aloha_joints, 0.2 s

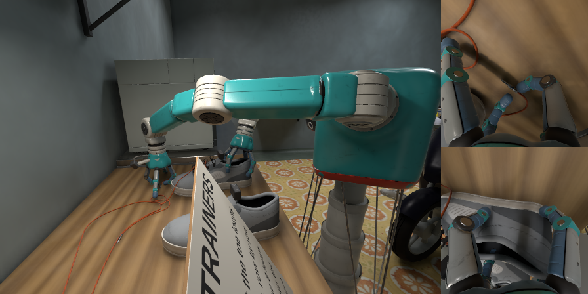R joints 92 8 -82 86 80 -58 -73, 370 172 54, 9 39 -92, -99 16 -3, 92, tips 0 -57 123, 59 0 123, 0 48 123, -54 0 123. L joints 88 37 -108 46 -62 68 50, 611 294 3, 0 1 -100, 86 50 0, 15, tips 0 14 111, 96 0 109, 0 -14 111, -95 0 110. Torso joints 458. Base. Camera 100 817 364, 43 -85 -30, -89 -45 -3
[1.538, 0.652, -1.884, 0.808, -1.091, 1.189, 0.877, 0.12, 0.000, 0.014, 0.111, 0.096, 0.000, 0.109, 0.000, -0.014, 0.111, -0.095, 0.000, 0.110, 1.604, 0.136, -1.439, 1.495, 1.394, -1.013, -1.266, 0.73, 0.000, -0.057, 0.123, 0.059, 0.000, 0.123, 0.000, 0.048, 0.123, -0.054, 0.000, 0.123, 0.458, 0.000, 0.000, 0.000]

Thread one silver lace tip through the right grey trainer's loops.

[1.534, 0.650, -1.884, 0.803, -1.092, 1.187, 0.875, 0.12, 0.000, 0.015, 0.112, 0.096, 0.000, 0.109, 0.000, -0.014, 0.111, -0.097, 0.000, 0.108, 1.599, 0.136, -1.437, 1.489, 1.401, -1.012, -1.273, 0.61, 0.000, -0.020, 0.117, 0.013, -0.012, 0.114, -0.003, 0.013, 0.114, -0.006, -0.011, 0.109, 0.458, 0.000, 0.000, 0.000]
